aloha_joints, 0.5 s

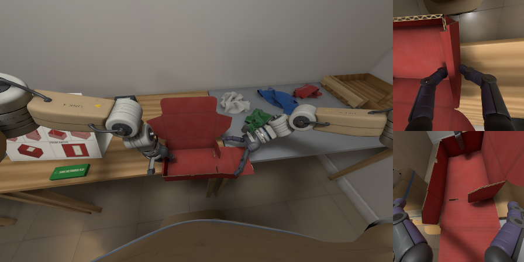R joints 76 54 -105 95 -31 34 149, 354 -170 874, -10 81 -58, 96 -7 -26, 126, tips 0 -101 126, 0 100 130. L joints 93 12 -113 103 -60 -12 85, 376 95 843, 15 -12 -98, 7 99 -11, 3, tips 0 7 144, 0 -12 146. Torso joints 510. Base. Head -7 51. Camera 97 -11 1374, 63 -8 -78, -12 -99 0
[1.628, 0.214, -1.979, 1.799, -1.046, -0.206, 1.485, 0.02, 0.000, 0.007, 0.144, 0.000, -0.012, 0.146, 1.325, 0.936, -1.839, 1.663, -0.538, 0.585, 2.596, 1.00, 0.000, -0.101, 0.126, 0.000, 0.100, 0.130, 0.510, 0.000, 0.000, 0.000, -0.123, 0.884]

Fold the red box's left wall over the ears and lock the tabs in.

[1.638, 0.167, -1.980, 1.783, -1.087, -0.198, 1.524, 0.00, 0.000, 0.006, 0.143, 0.000, -0.009, 0.144, 1.377, 0.790, -1.859, 1.767, -0.569, 0.283, 2.771, 1.00, 0.000, -0.101, 0.126, 0.000, 0.102, 0.128, 0.509, 0.000, 0.000, 0.001, -0.123, 0.884]
